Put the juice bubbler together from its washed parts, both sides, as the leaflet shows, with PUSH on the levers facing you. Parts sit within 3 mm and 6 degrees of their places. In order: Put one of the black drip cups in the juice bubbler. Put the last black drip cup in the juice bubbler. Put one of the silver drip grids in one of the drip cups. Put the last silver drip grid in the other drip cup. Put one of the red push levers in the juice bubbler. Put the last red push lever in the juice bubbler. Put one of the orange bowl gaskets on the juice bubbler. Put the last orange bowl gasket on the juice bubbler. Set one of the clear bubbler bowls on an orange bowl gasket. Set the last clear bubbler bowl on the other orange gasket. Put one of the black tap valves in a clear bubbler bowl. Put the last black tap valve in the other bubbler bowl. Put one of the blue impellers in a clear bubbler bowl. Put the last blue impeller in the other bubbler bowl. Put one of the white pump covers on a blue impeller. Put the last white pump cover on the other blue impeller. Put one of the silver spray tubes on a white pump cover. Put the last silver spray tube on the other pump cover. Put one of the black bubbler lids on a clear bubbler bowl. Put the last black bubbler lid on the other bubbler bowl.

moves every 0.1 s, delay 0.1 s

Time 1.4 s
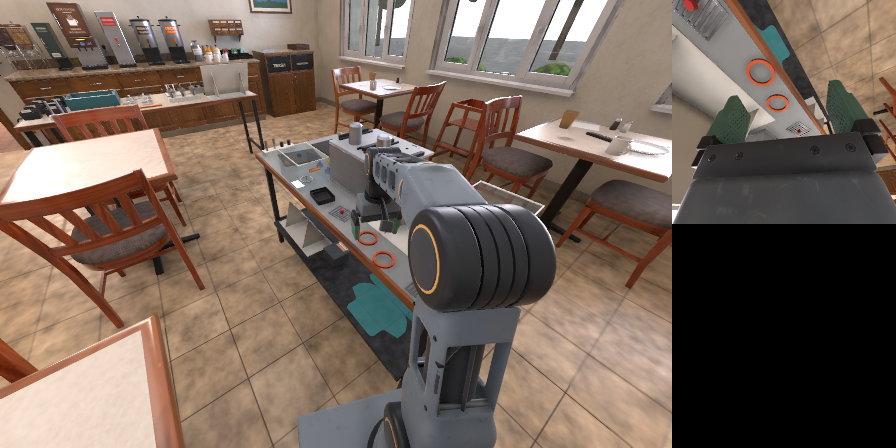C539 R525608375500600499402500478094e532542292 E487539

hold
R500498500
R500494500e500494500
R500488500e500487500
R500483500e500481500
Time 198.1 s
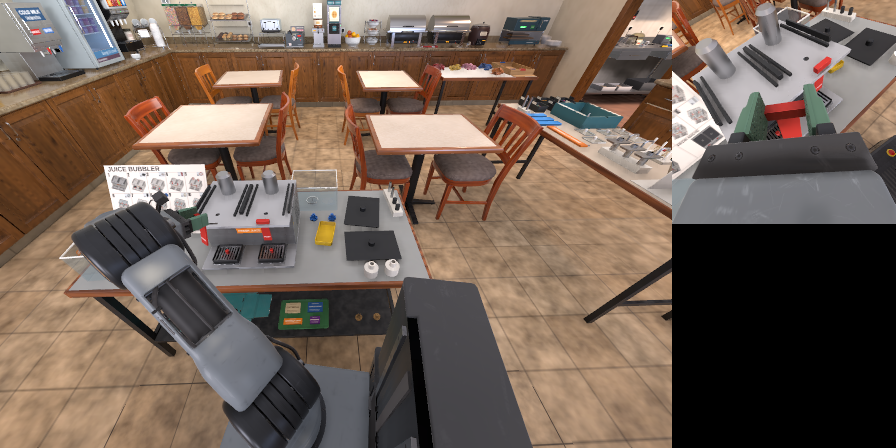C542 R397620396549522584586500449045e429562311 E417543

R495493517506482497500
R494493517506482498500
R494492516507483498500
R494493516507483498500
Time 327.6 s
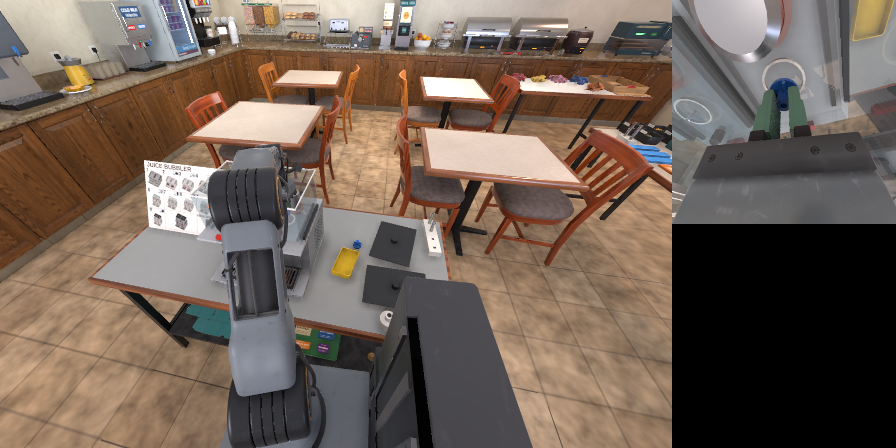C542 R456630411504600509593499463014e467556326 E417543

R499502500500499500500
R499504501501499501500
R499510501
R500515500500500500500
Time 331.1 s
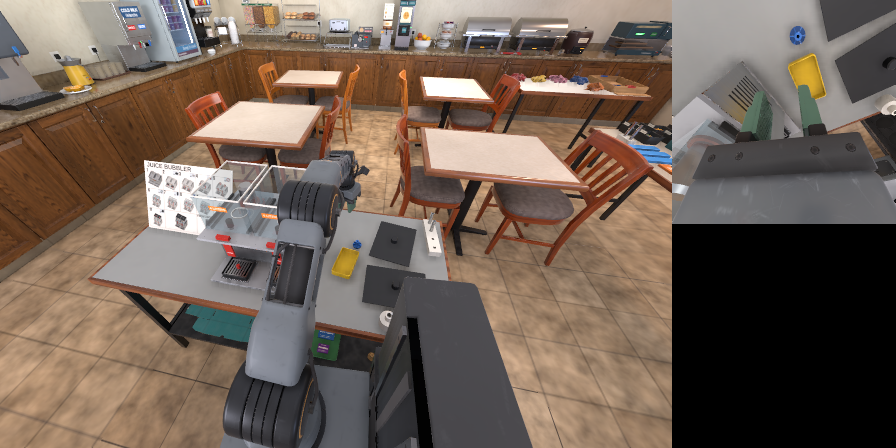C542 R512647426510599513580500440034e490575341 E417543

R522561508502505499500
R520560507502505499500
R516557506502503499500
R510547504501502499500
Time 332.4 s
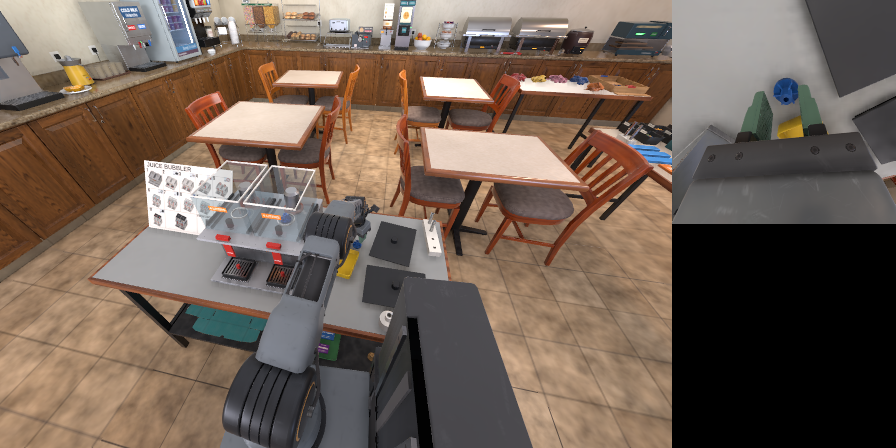C542 R523686430513598515575500434034e496599350 E417543

R500514499
R500510500
R500506500
hold
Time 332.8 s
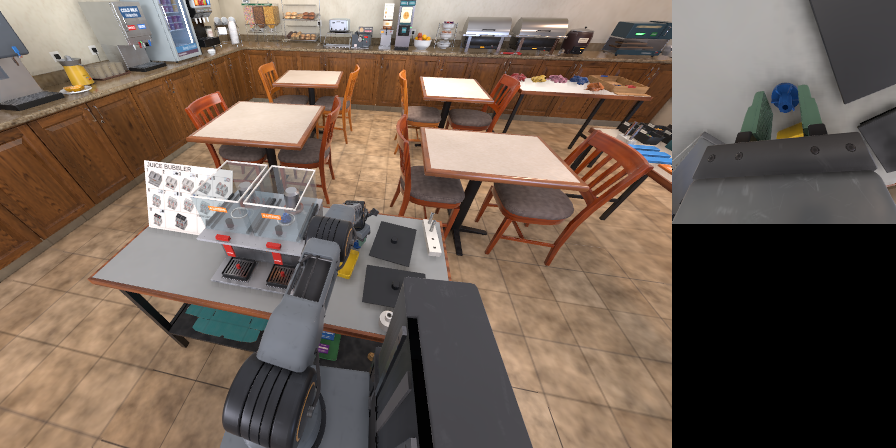C542 R523691430513598515575500434034e497602350 E417543

hold
R500500500500500499466
hold
hold
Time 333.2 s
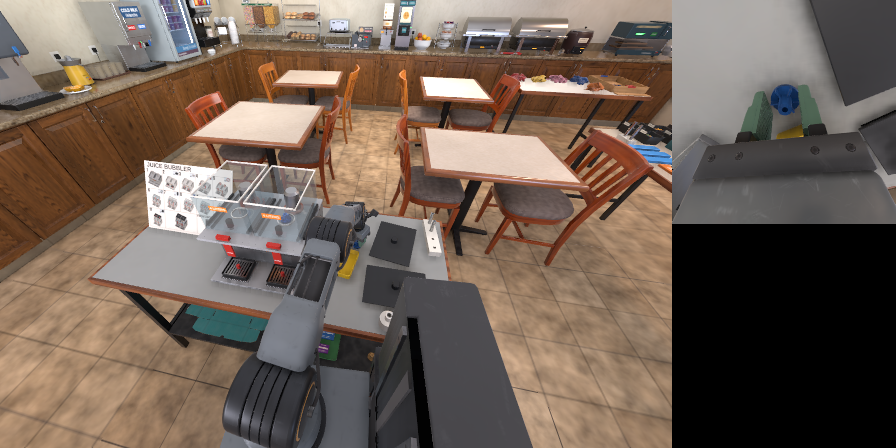C542 R523691430514598515575499434034e496602350 E417543

hold
hold
hold
hold
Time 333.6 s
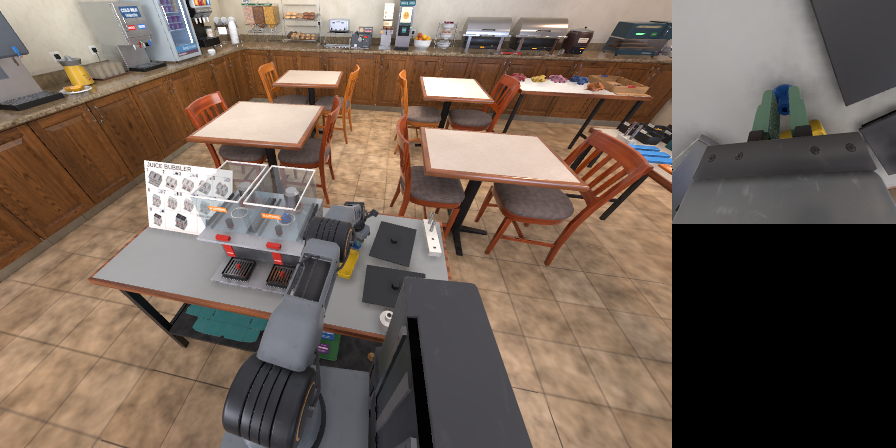C542 R523691430514598515575499434014e496602350 E417543

hold
R500499500
R500494500
R500489500
R500488500
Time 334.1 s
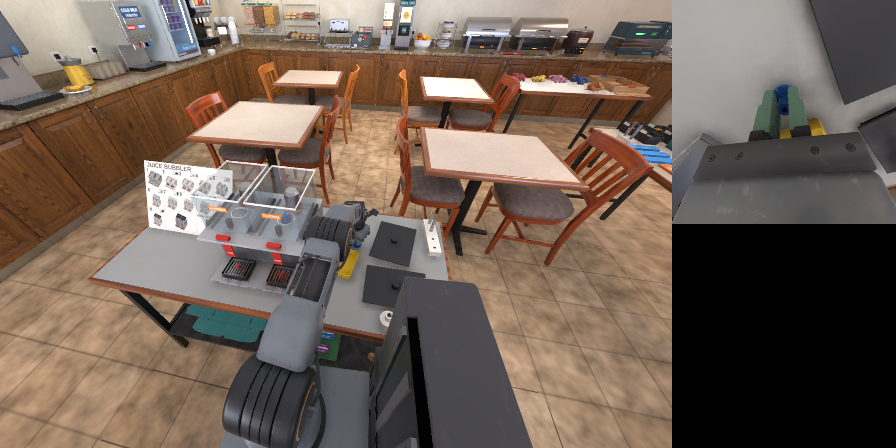C542 R523689430514598515575499434014e496601350 E417543

R500490499
R500494500
hold
hold
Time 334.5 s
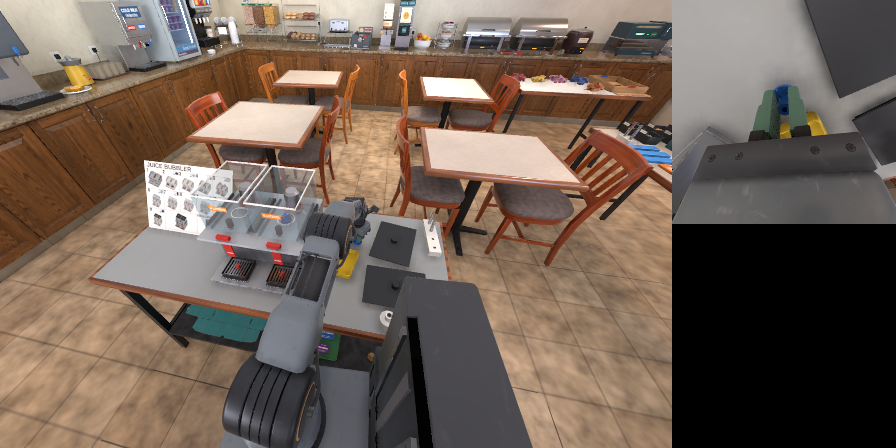C542 R523686430514598515575499434014e496599350 E417543

hold
R499485500
R497468500
R491451499500499501500
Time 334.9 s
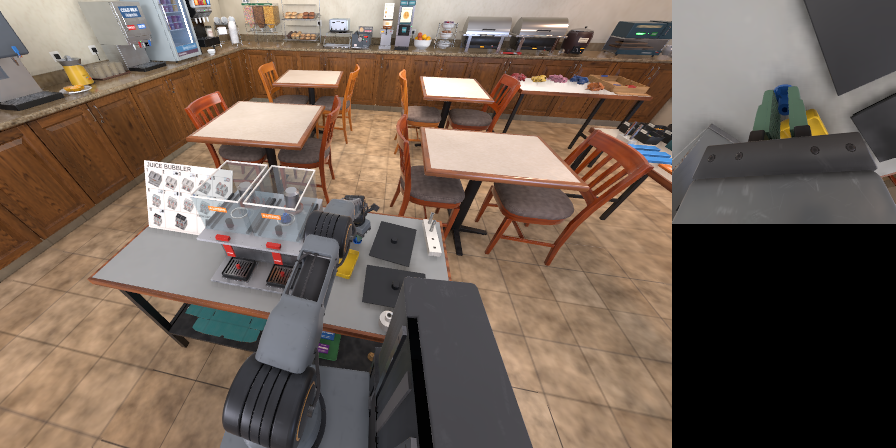C542 R522677430514598515575499434014e496594349 E417543

R486443498500497501500
R481439498500496500500
R478439498499496500500
R478439497499496500500
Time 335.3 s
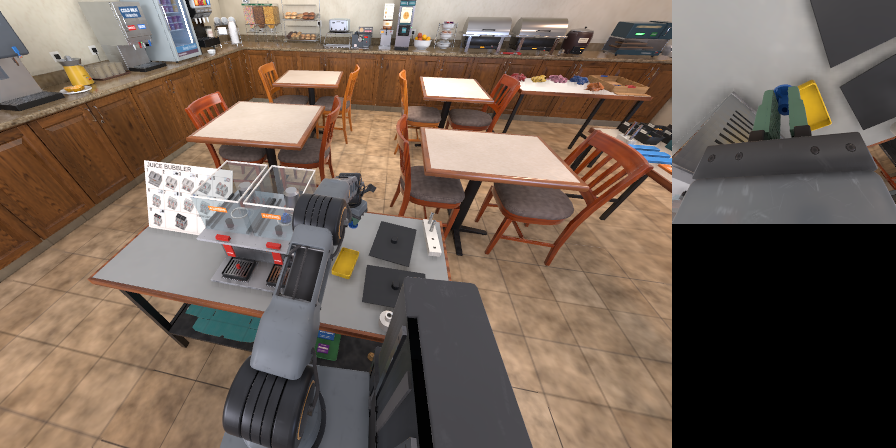C542 R514651429513598516579500438014e491578343 E417543

R479439496500495500500
R477439495500495500500
R476440495500495499500
R474441495501495499500
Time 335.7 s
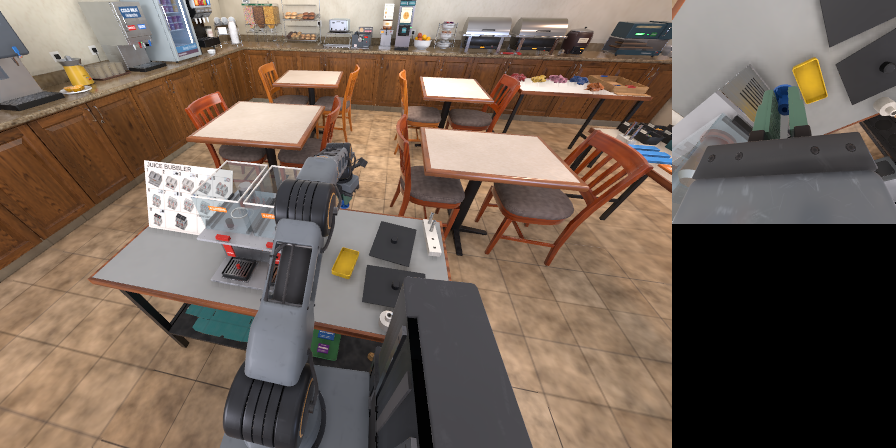C542 R504625427512598517583499445014e486566336 E417543

R472441494501495499500
R467444494501495500500
R462448494501494500500
R454457495501494499500
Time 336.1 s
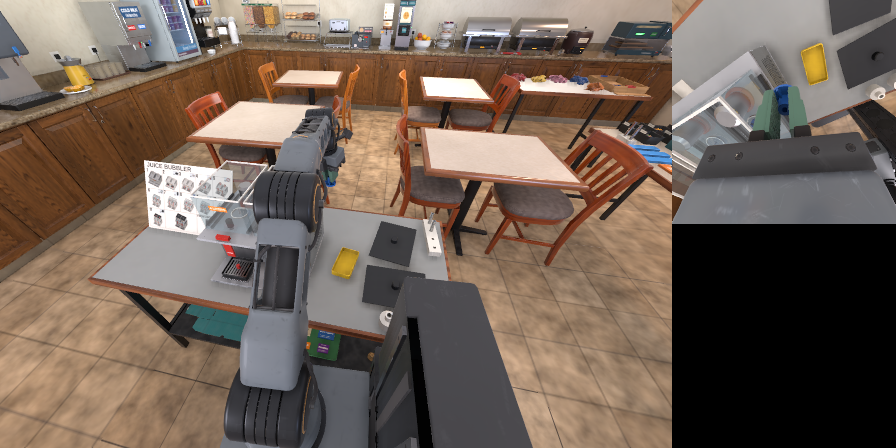C542 R489601425512597520588500452014e479559330 E417543

R445467496501494499500
R439480497501493500500
R436490498501493500500
R436498499500494500500
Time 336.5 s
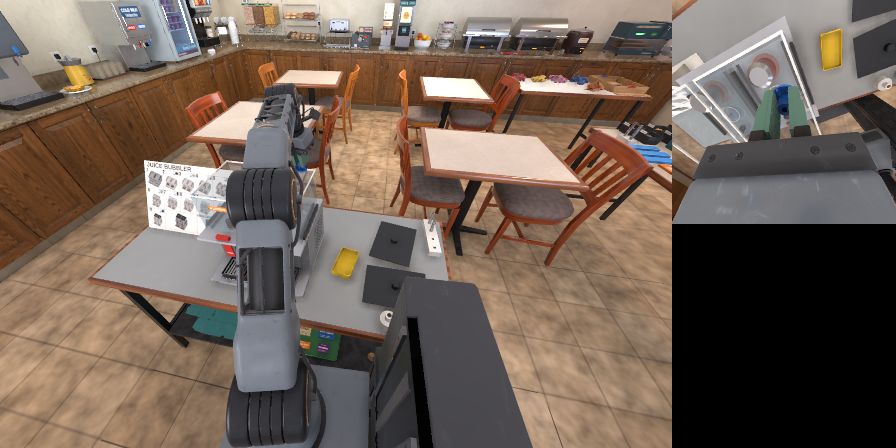C542 R466594424511597523591499459014e470558329 E417543

R435502500500494500500
R435505499500494500500
R435507498501493500500
R437515497500493501500
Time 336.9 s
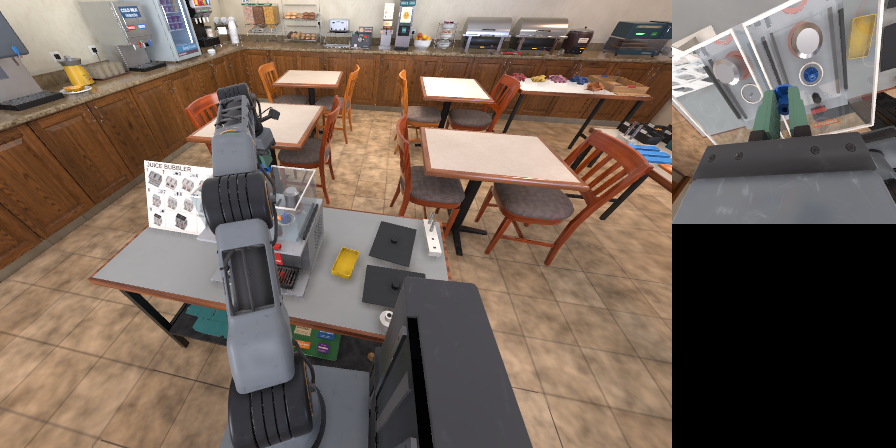C542 R438595423509597524595499468014e458563332 E417543

R441525497499493501500
R452540498498494501500
R465551498498494501500
R478555498498495501500
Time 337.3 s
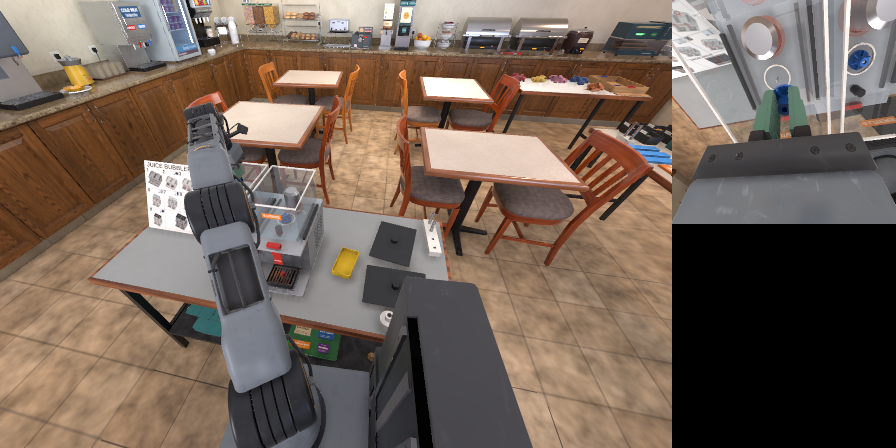C542 R417611422506597522597499477014e449569334 E417543

R489551498498497501500
R496540499
R499527500
R500513500
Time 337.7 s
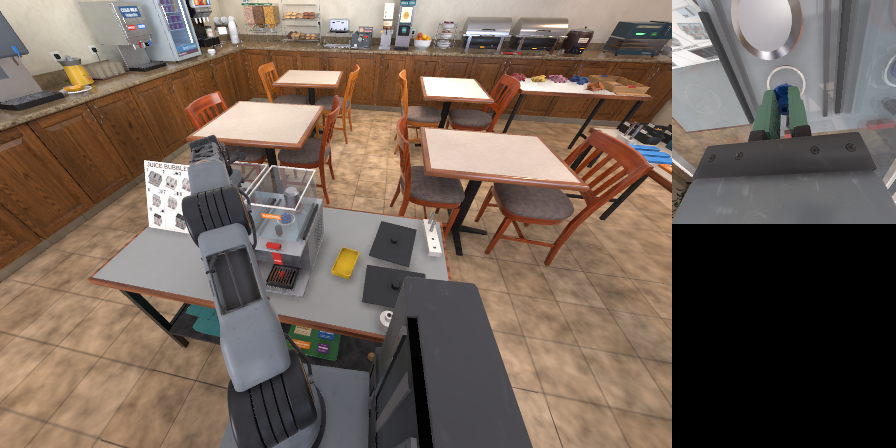C542 R413629421505598521598499480014e447571335 E417543

R500504500
R500500499499500500500
hold
hold
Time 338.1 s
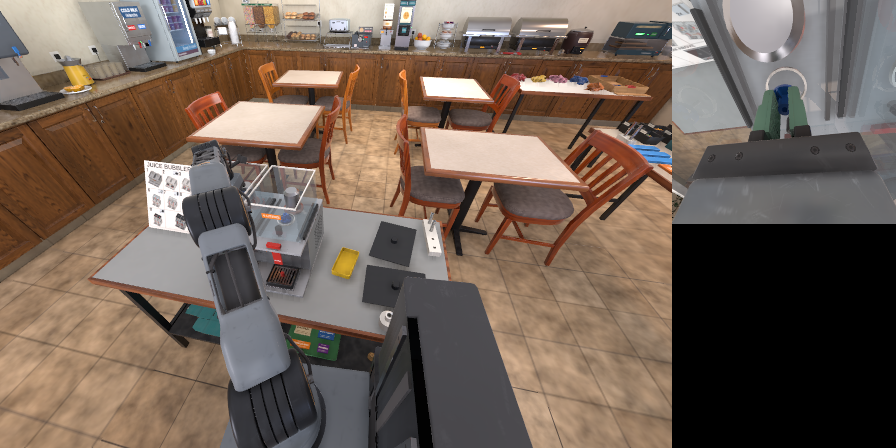C542 R413630421505598520598499480014e447572335 E417543

R501502501500499500500
R501504501
R501510501
R500515500
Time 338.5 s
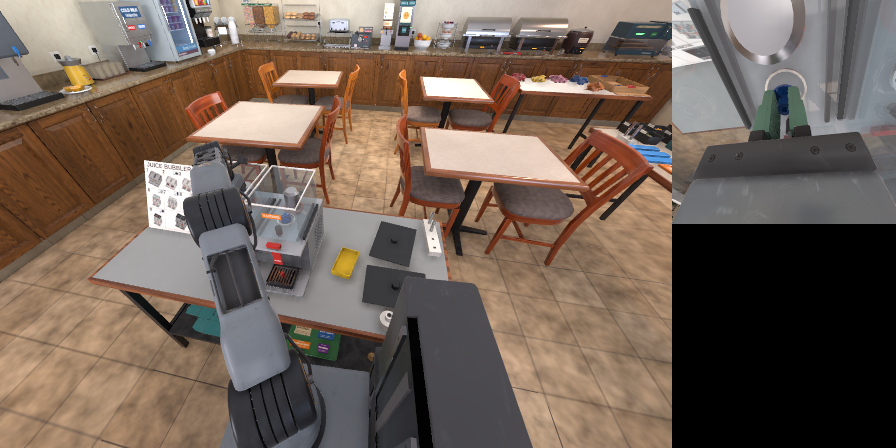C542 R414632422505598520598499481014e447572336 E417543

R500517500
R500514500
R500509500
hold
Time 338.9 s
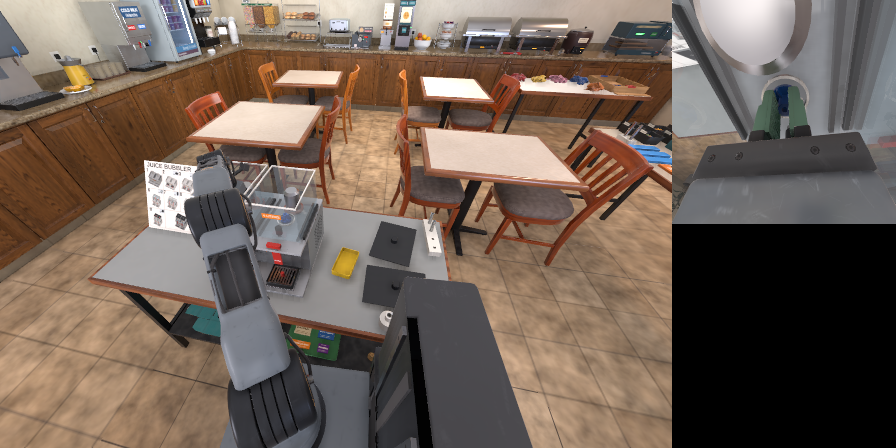C542 R414638422505598520598499481014e447574336 E417543

hold
R500501500500500500511
hold
hold
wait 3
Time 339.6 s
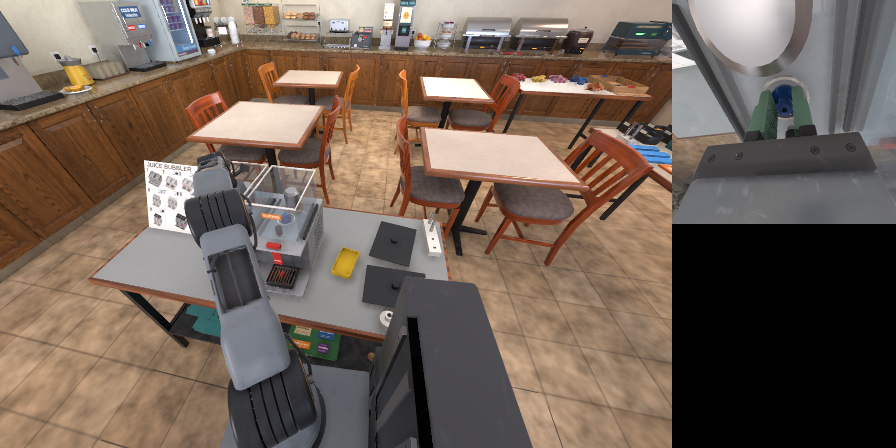C542 R414639421505598520598499481025e447574336 E417543

R500491500
R500476500
R501460495500502500517
R502448487501505500500
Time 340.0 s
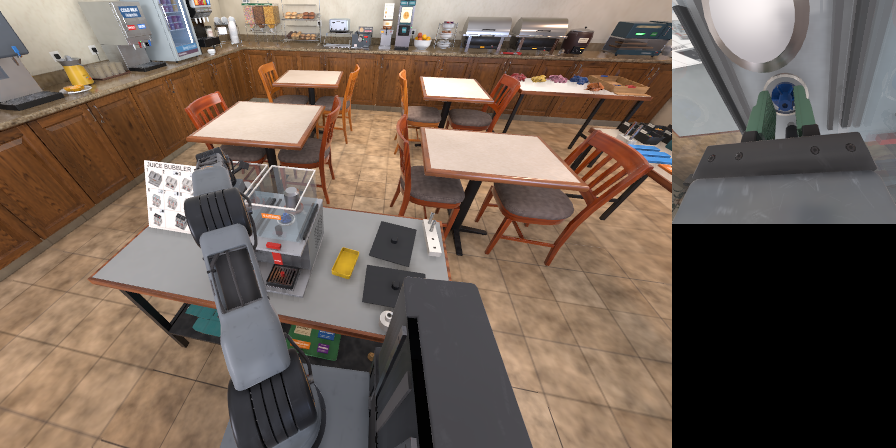C542 R414629421505598520598499480025e448571335 E417543

R505443478501509500500
R510445468500512500500
R517454460499514500500
R525464454499515500500
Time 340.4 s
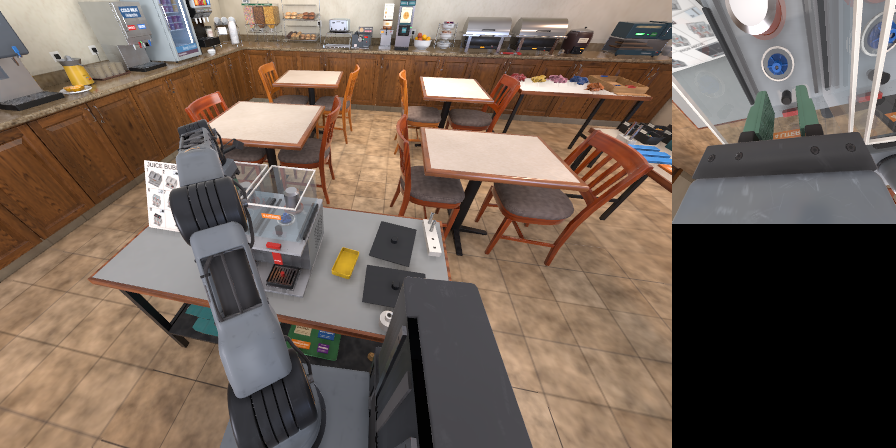C542 R417608410507598520594500466038e452556322 E417543

R533478451499515500500
R540492450498516500500
R545505453498516500500
R547514457498515501500
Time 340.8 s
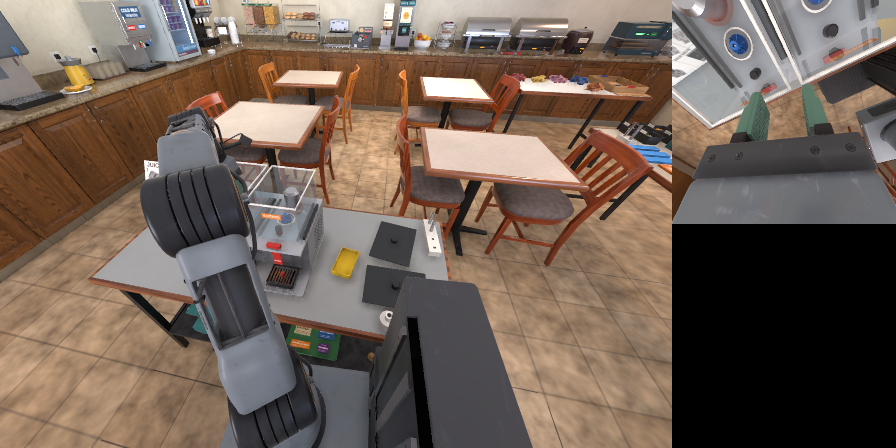C542 R432601390511598517584500446042e463542302 E417543

R549520461498516501500
R551524465498516500500
R552528470499516500500
R552531474499517500500
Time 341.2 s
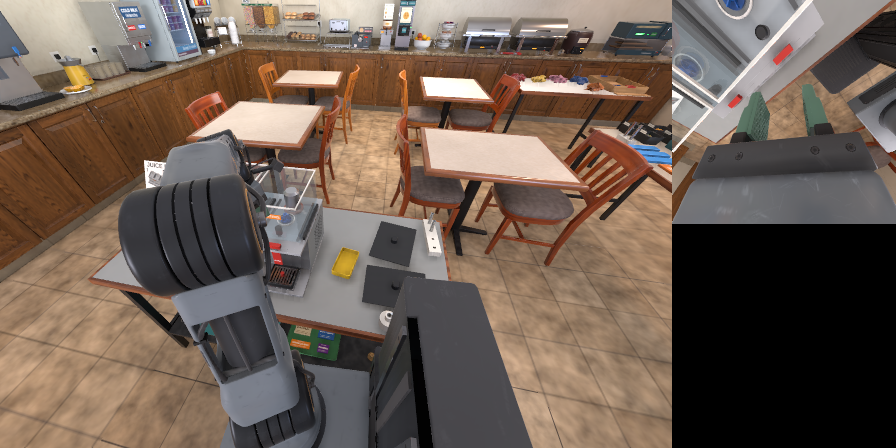C542 R453609374514598513570500428042e472538288 E417543

R552532478499517500500
R552534481500517499500
R553536483500517499500
R553537485500516499500
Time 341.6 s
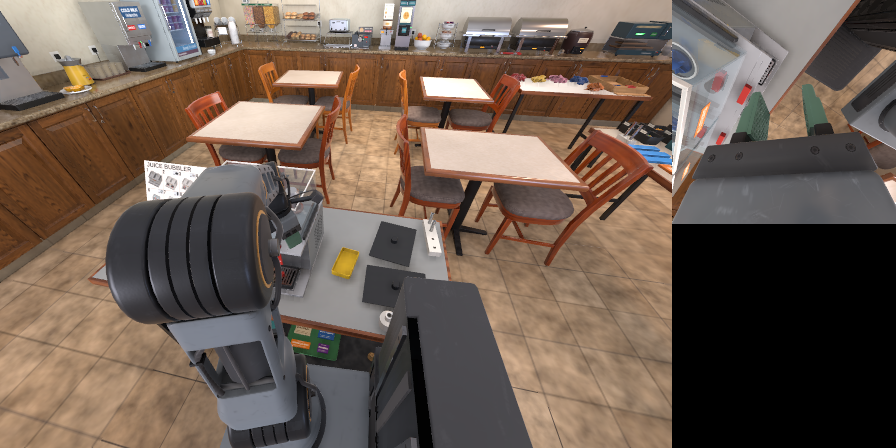C542 R475623365516598509549500413042e474537284 E417543

R552537486500516499500
R552537486500516499500
R552538485500516499500
R552538484500516498500
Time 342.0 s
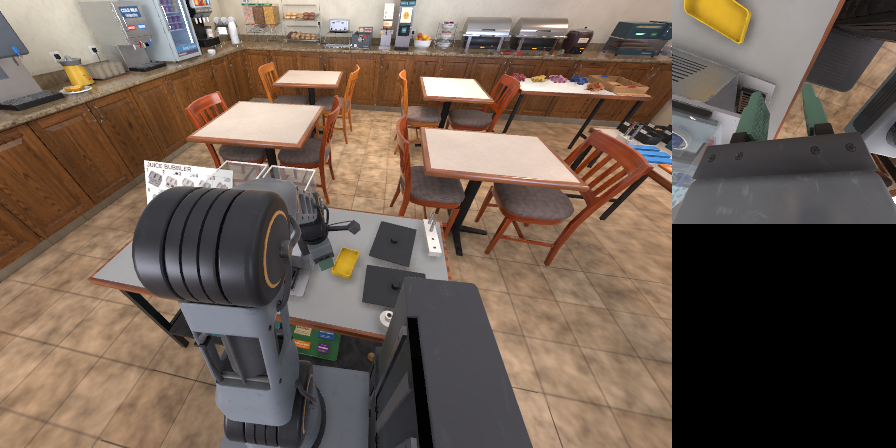C542 R497639359518598505527500404042e478538291 E417543

R551538483500516498500
R551537483500516499500
R551537482500516499500
R551537482500515499500
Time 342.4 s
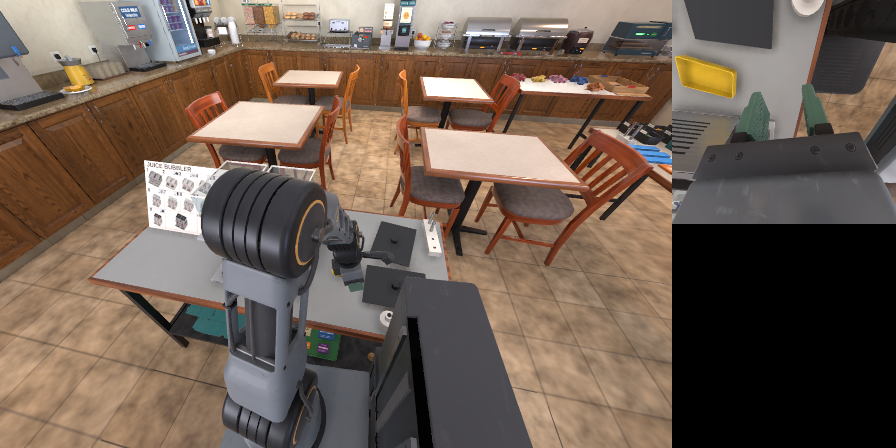C542 R519655351520598500504499400042e488543302 E417543

R548537483500514499500
R543537484500513499500
R532534488500510500500
R518529493500505500500
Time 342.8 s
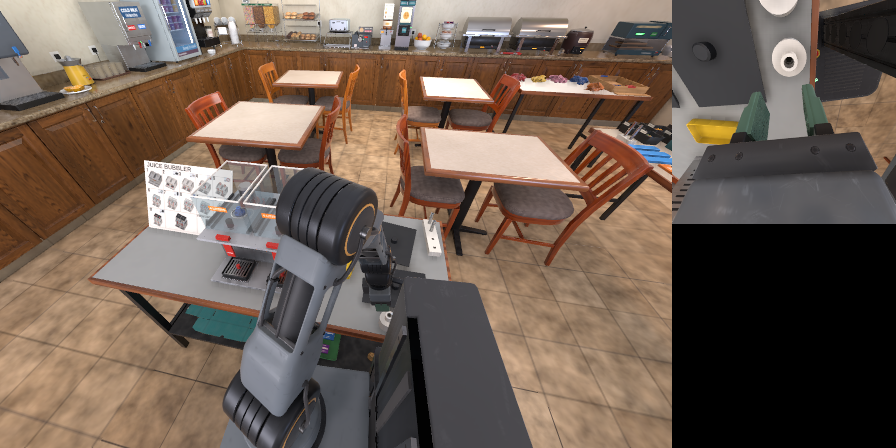C542 R539672344519598496482499402042e502551311 E417543

R508520497500502499500
R503509499
hold
hold
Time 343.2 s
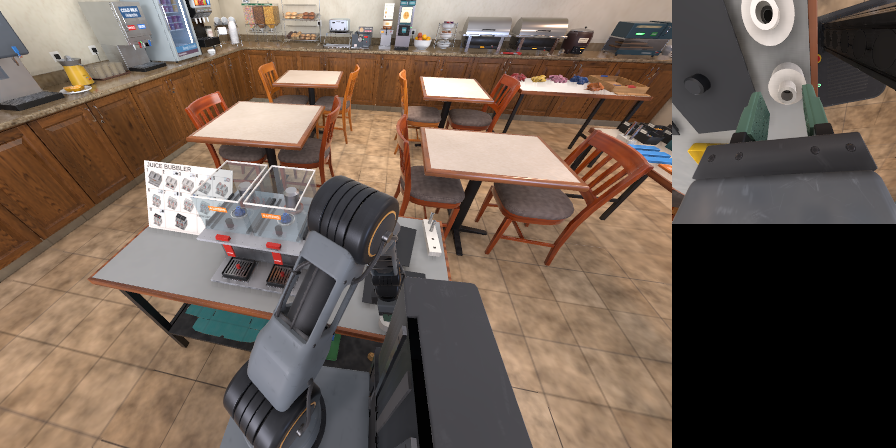C542 R542677343520598495481499402042e506554314 E417543

R499508499500501500500
R498515498
R498518498
R499517500
